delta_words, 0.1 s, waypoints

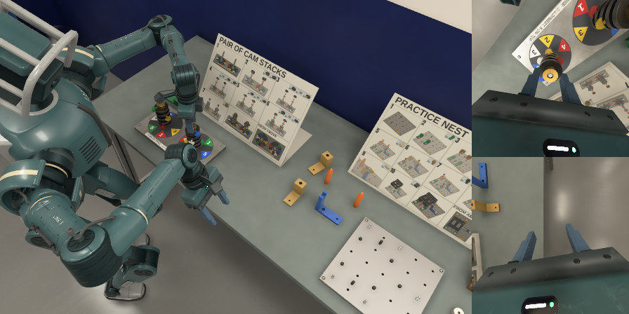R -52 877 463, 39 90 -21, -49 1 -87, 60. L -150 903 796, 0 100 0, 9 0 100, 40. Base. Camera 1038, 0 81 59, 100 0 0

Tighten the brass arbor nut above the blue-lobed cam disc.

R up 1 away 1 tipaway 0 L left 7 up 59 away 10 tipaway 0 open 20 B500500500
